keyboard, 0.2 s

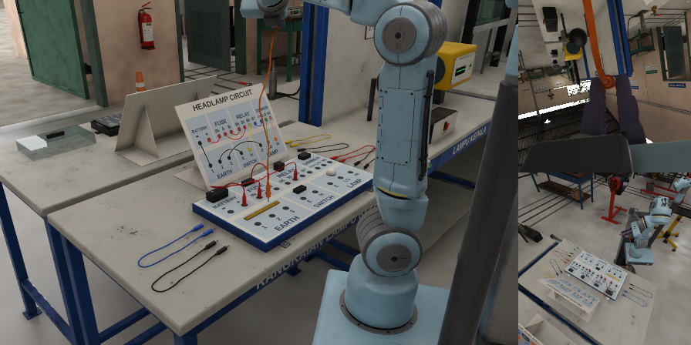R 51 139 1127, 21 59 78, -97 0 25, 10. Base. Camera 666, 0 43 90, 100 0 0

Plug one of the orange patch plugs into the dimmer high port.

> d39 r1 w32 x10
